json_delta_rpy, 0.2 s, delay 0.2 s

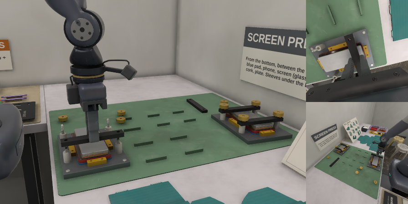R 324 -83 68, 1 0 -100, -1 -100 0, 19. Base. Camera 236 -635 320, 37 88 -31, 92 -38 1

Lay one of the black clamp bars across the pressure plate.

{"arm": {"position": {"x": -0.2, "y": -0.1, "z": -5.0}, "grip": 0.12}}
